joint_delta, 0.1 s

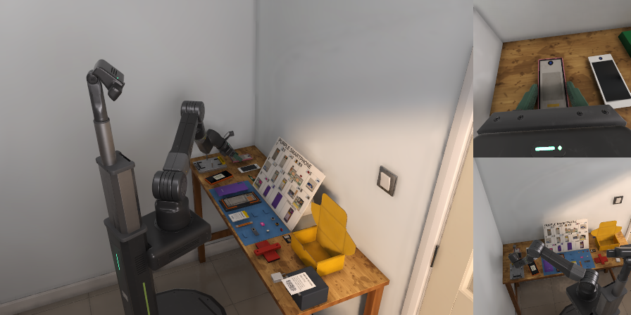R joints -39 75 62 -69 40 -65, 729 344 24, 65 -24 -72, -35 -94 0, 59. Torso joints 502. Base. Camera -641 -1240 1195, 57 66 -49, 75 -66 -1

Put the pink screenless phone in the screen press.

R500494503503501496494
